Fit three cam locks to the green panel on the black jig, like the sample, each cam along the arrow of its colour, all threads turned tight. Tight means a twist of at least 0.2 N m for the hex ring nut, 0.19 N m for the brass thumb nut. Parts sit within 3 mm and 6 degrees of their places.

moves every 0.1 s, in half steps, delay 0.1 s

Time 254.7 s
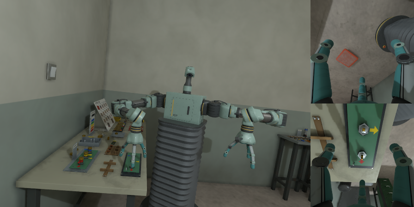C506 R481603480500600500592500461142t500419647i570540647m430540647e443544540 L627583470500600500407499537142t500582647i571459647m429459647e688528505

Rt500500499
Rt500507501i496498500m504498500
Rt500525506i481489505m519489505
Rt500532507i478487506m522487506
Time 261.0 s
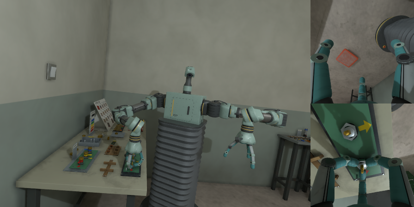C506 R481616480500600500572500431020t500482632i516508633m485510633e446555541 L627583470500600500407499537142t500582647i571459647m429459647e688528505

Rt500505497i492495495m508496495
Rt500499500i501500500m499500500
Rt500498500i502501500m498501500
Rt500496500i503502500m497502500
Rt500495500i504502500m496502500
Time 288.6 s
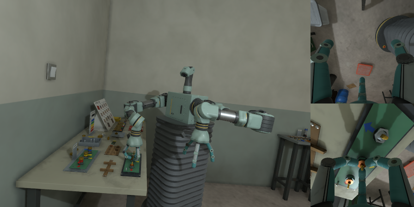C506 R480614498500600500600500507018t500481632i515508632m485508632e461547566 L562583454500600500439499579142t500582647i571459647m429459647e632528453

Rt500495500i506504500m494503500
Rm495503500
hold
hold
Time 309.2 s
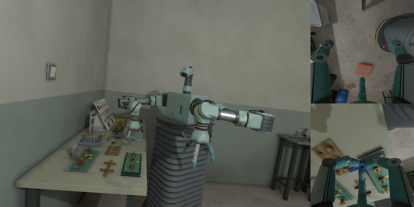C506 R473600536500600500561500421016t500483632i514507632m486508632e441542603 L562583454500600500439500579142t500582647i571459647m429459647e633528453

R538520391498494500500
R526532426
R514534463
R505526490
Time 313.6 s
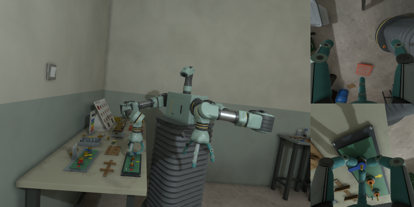C506 R479613517500600500567500426027t500477632i519510632m481510632e451550582 L562583454500600500439499579142t500582647i571459647m429459647e632528453

hold
hold
R500486504
R500468504
R490440501500494500500
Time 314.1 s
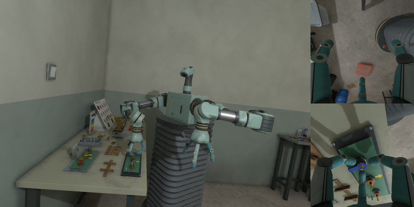C506 R479613517500600500567500426033t500475632i521512632m479512632e451550582 L562583454500600500439499579142t500582647i571459647m429459647e632528453

R474418501500486500500
R439422503500476500500
R402450513502466500500
R372480528502460498500
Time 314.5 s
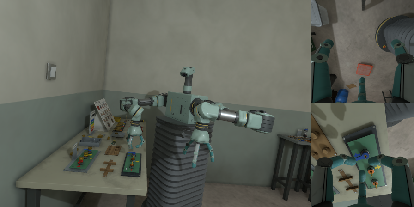C506 R475601517500600500572500431033t500475632i521512632m479512632e449541583 L562583454500600500439499579142t500582647i571459647m429459647e632528453

R362494545502456498500
R363498558502456498500
R367496562502454500500
R368498566502456500500
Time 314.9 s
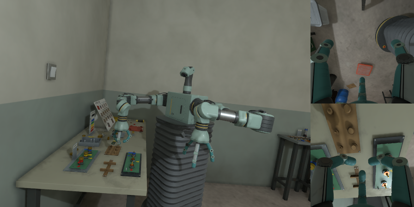C506 R452599523501600501587500451033t500475632i521512632m479512632e443535593 L562583454500600500439500579142t500582647i571459647m429459647e632528453

R370496568500456500500
R371498575500456500500
R377498581502454500500
R382498590502454500500
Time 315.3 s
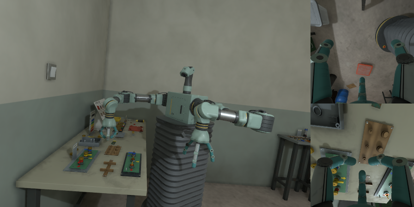C506 R428599535501600502597500476033t500475632i521512632m479512632e440531604 L562583454500600500439499579142t500582647i571459647m429459647e633528453

R389496597502456500500
R396498605500456500500
R403498612502456500500
R407498617502456498500
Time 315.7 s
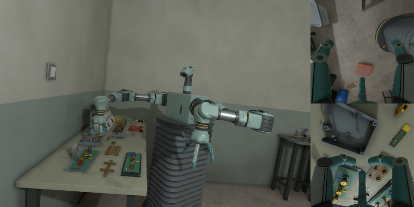C506 R408599552500600503600499503033t500475632i521512632m479512632e438529613 L562583454500600500439499579142t500582647i571459647m429459647e633528453

R413496619502456498500
R414498621502456498500
R416500624502458500500
R424516610502468500500
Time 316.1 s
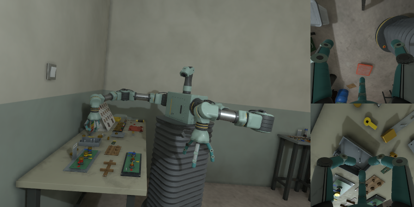C506 R392599573501600504595498530033t500475632i521512632m479512632e438528623 L562583454500600500439500579142t500582647i571459647m429459647e633528453

R440540588500480500500
R462558556
R483556528
R495538508
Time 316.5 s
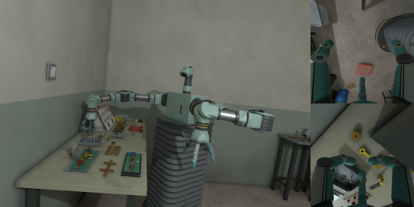C506 R380605590501600505590497544033t500475632i521512632m479512632e438532626 L562583454500600500439500579142t500582647i571459647m429459647e633528453

hold
hold
hold
hold
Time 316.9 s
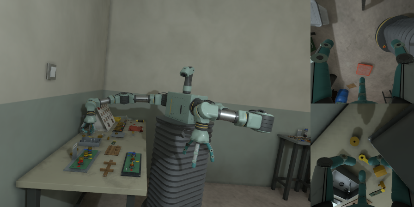C506 R379610591500600505590498544033t500475632i521512632m479512632e438535625 L562583454500600500439500579142t500582647i571459647m429459647e633528453

hold
hold
R504498502
R506498501
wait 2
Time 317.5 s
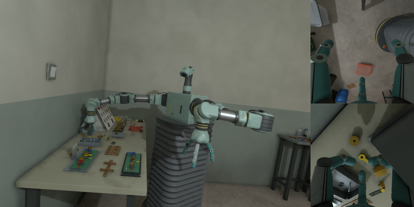C506 R380610591500600505590498544033t500475632i521512632m479512632e438535625 L562583454500600500439500579142t500582647i571459647m429459647e633528453

hold
R502512502
R502528504
R502544504
R502546502
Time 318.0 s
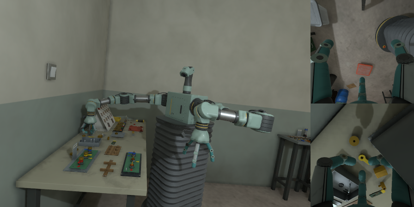C506 R380612591500600505590498544033t500475632i521512632m479512632e438537624 L562583454500600500439500579142t500582647i571459647m429459647e633528453

R502540502
R504530502
R504516502
hold
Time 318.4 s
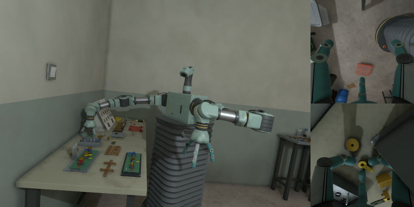C506 R379620591500600505590497544033t500475632i521512632m479512632e439542622 L562583454500600500439500579142t500582647i571459647m429459647e633528453

Rt500500501m500500501
hold
hold
Rt500505500i496498500m504498500
hold
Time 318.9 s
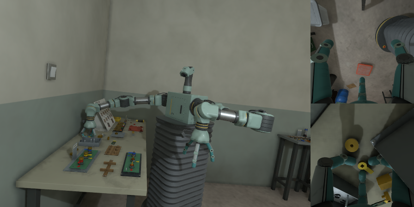C506 R380621591500600505590498544032t500476633i521512632m479512632e439542622 L562583454500600500439500579142t500582647i571459647m429459647e633528453

Ri496498500m504497500
Rt500503500i496498500m504497500
Rt500503500i496498500
Ri496498500m504498500
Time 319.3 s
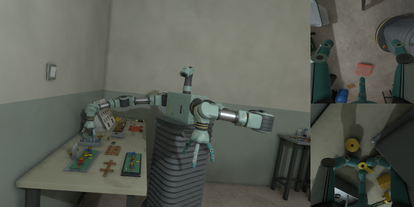C506 R380621591500600505590498544021t500481632i516509632m484509632e439542622 L562583454500600500439500579142t500582647i571459647m429459647e633528453

Rt500503500i498499500m504498500
Rt500499500m501500500
Rt500501498i496498497m503498497
Rt500503497i493496495m506497495
